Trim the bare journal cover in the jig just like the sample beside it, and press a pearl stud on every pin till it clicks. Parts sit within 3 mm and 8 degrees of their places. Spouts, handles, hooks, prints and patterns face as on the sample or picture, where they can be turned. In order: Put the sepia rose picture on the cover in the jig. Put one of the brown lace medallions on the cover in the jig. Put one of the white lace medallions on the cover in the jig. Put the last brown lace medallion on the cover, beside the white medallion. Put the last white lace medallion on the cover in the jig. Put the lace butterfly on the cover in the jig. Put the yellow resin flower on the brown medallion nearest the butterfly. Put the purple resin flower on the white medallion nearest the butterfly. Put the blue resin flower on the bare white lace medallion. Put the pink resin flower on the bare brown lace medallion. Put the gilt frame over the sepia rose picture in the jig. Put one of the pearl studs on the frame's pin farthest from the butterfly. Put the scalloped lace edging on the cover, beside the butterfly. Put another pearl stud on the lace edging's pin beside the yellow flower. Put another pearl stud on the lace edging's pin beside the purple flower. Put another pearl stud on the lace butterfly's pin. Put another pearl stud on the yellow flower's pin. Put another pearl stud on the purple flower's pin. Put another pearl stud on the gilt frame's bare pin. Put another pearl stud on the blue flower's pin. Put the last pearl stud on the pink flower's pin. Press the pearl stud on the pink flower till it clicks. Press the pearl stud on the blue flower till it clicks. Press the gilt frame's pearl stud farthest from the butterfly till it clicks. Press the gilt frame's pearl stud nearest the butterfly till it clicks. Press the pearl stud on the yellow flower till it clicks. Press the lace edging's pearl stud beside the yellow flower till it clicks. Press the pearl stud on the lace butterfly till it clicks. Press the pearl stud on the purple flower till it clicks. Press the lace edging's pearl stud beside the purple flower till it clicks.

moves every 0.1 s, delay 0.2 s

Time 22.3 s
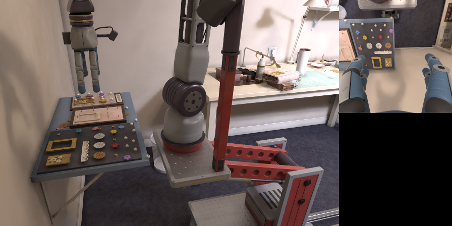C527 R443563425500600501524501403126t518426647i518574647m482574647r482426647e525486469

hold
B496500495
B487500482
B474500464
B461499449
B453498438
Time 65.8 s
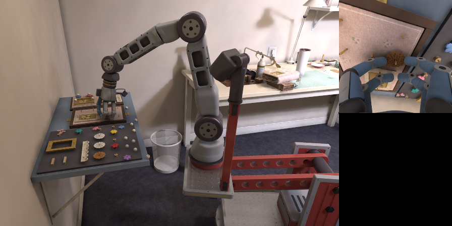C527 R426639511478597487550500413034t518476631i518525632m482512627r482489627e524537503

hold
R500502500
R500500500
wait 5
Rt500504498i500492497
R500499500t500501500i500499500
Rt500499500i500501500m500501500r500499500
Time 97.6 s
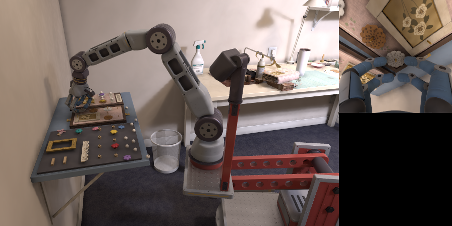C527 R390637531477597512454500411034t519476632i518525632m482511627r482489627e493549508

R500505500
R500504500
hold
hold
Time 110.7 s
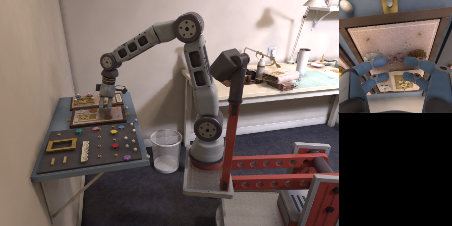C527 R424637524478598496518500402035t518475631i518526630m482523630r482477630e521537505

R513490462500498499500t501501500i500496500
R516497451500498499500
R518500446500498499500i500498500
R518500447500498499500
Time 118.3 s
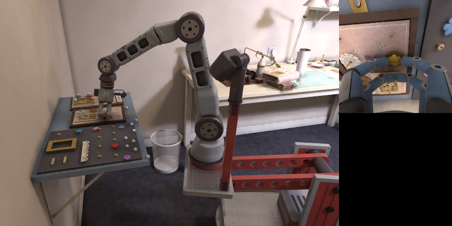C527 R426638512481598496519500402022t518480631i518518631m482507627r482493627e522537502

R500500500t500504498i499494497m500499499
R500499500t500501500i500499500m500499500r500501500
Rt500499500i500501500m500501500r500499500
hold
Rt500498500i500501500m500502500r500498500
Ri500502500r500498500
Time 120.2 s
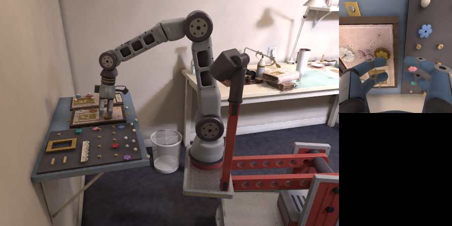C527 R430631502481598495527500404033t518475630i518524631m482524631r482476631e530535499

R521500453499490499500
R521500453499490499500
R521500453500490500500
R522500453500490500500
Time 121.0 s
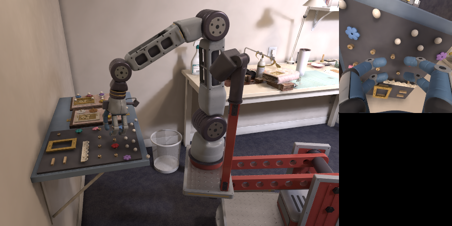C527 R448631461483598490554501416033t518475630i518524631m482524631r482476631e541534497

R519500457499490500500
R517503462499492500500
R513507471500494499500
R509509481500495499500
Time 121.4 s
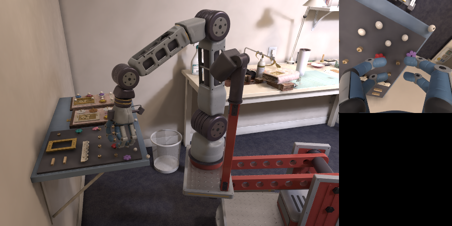C527 R456631442485598488565501424033t518475630i518524631m482524631r482476631e540534495

R504508492
R501505498499499500500
hold
R500501500
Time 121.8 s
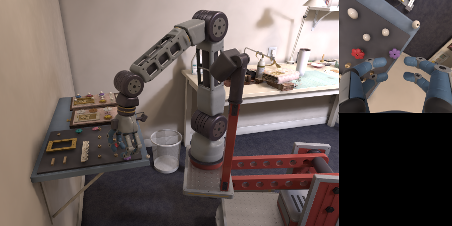C527 R460634433487598487571500429033t518475630i518524631m482524631r482476631e538535492

hold
hold
hold
R499506500500499500500
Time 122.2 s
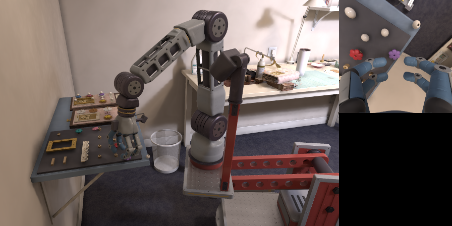C527 R460635433487598486571500429033t518475630i518524631m482524631r482476631e538535492

R498511500500498500500
R498513500
R499510500
R500508501
R500506500
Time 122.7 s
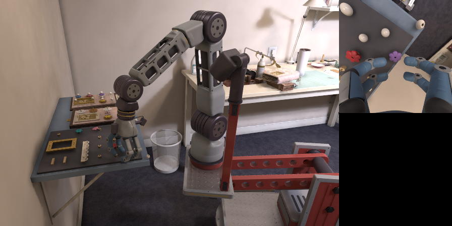C527 R459638433487598486572500431033t518475630i518524631m482524631r482476631e536535491

R500504500
R500502500
R500501500
hold
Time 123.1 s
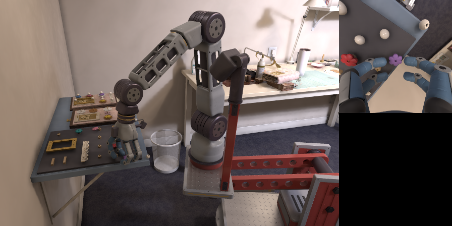C527 R459641433487598486572500431033t518475630i518524631m482524631r482476631e535535490

hold
R500501500t500503501i500496500m500496500r500504500
R500502500t500507501i500493500m500493500r500507500
Rt500510501i500490500m500490500r500510500
Rt500510501i500494500m500495500r500505500
Rt500496500i500499499m500495500r500505500
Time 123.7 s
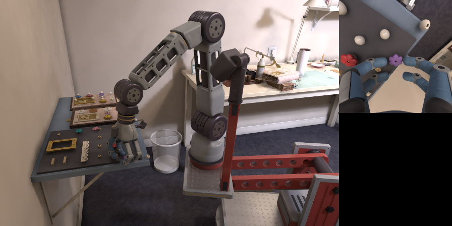C527 R459641433487598486572500431028t518478630i518521631m482521631r482479631e535535490

Rt500497499i500495497m500499499r500501499
Rt500500498i500491496m500495498r500505498
Ri500493497
Rt500504499i500492497m500495498r500505498
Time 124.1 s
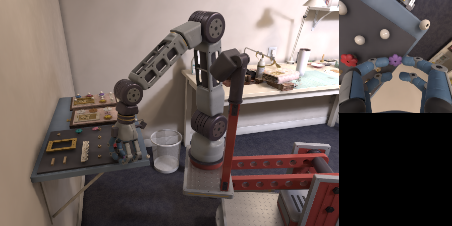C527 R459641433487598486572500431025t518479630i518520631m482515631r482485631e535535490

R500500501t500505499i500491497m500496498r500504498
R500496501i500490496m500496498r500504498
R500490500i500489496
R500479500t500507498i500487495m500495499r500505499
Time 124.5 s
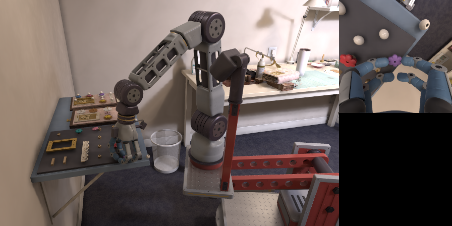C527 R459641433487598486572500431023t518480630i518519631m482510628r482490628e535535490

R499472502t500507497i500491497m500498500r500502500
R494474517500503500500t500505498i500494499m500502502r500499502
R487481533500506500500m500502501r500498501
R482490545500507500500t501506497i500494498
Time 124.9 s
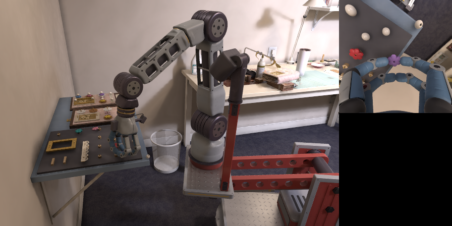C527 R459634433487598486572500431022t518479632i518516631m482507628r482493628e538535493

R479497550500508500500
R478500552500508500500
R478500553501508500500t500507496i500492496m500499499r500501499
R479500553501509500500i500491496m500498499r500502499
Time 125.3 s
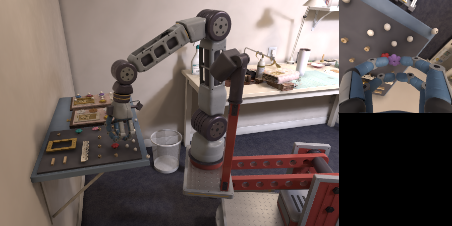C527 R453629450486598487565499424022t519479632i518517632m482508629r482492629e542534496

R479501553501509501500t499508495m500497498r500503498
R478501553501508501500i500490495m500497498r500503498
R478500553501508500500t500509495i500489495m500496498r500504498
R478500553501509500500
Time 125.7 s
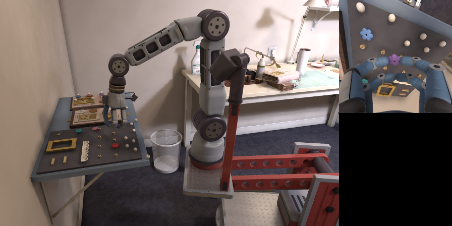C527 R444629473484598489555499416022t519479632i518517632m482507628r482493628e541534497

R479500553501509500500m500497499r500503499
R478500553501508500500
R478500553501508500500
R478501552501509501500
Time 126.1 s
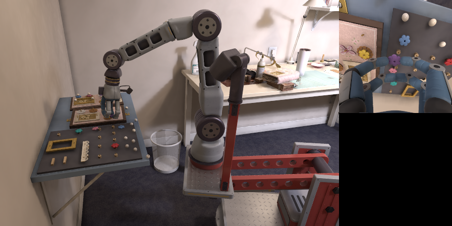C527 R435629496483598491544499410021t519480632i518517632m482506627r482494627e534535499

R479501552501509501500
R480501550501508500500
R481502546500507500500
R485506535500506500500
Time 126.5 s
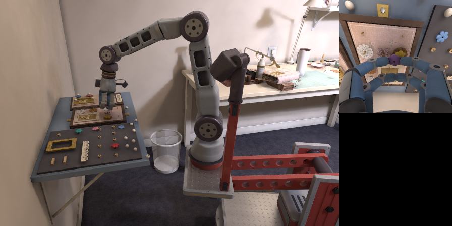C527 R426629518482598493533500406021t519480632i518517632m482506627r482494627e525536503

R490511524501505500500t500507496i501492497m500500501r500500501
R495511512t500505497i501494498m500502501r500498501
R499508504i501494498
R500504500t499506496i501494498
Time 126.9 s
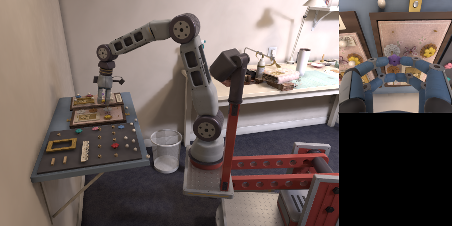C527 R420631534482598495524499403021t519480632i518517632m482506628r482493628e516539509

Ri501494497
R500500500
hold
hold
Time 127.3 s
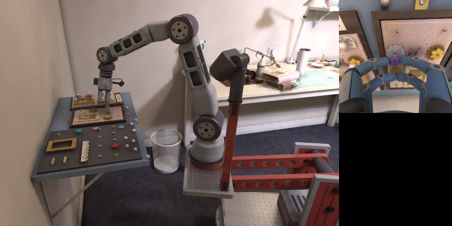C527 R420634535482598495524500403022t518480631i518518633m482508628r482492628e515539509

hold
R500500499t501504498i501492497
R501502499500501500500
R502503499
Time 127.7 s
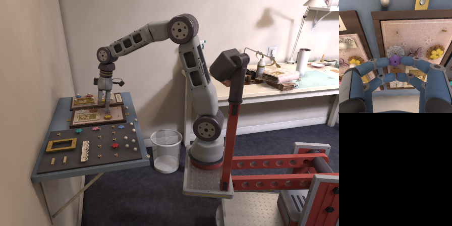C527 R420634535482598496524500403022t518480630i518518633m482508628r482492628e515539509

hold
R500503500
R500505500
R500506500i501492496
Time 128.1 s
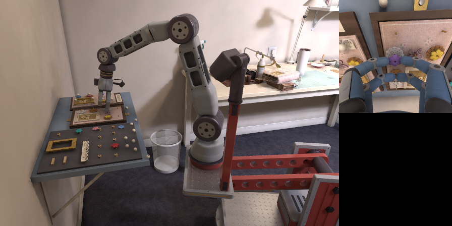C527 R420634535482598496523500403022t519480630i518518633m482508628r482492628e516539509

R500505500
R500505500i501492496
R500505500i501492496
R500506500i501492496
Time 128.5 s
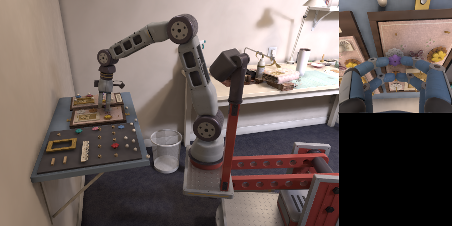C527 R420636535482598496523500403022t519480630i518518633m482508628r482492628e515539509

R500506500i501492496
R500504500i502492496
R500503500i502493497
Rt500506498i502492497m500499500r500501500
